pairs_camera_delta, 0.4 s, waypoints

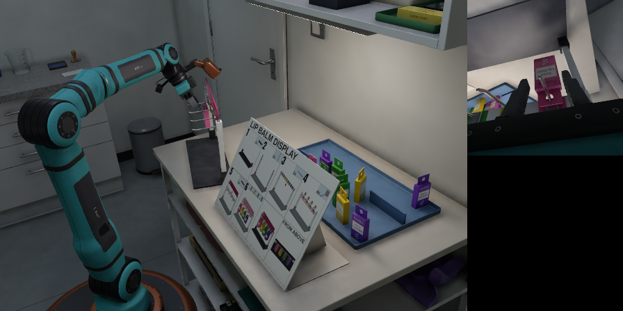R -135 -182 1641, 49 72 49, -16 -47 87, 53. Base. Camera 809, -8 -87 -49

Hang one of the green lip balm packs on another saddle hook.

position x=-27 y=-62 z=-69 rotation rx=+0.1 ry=+0.0 rz=+0.0 | base forward=+0 left=+0 turn_left=+0.0
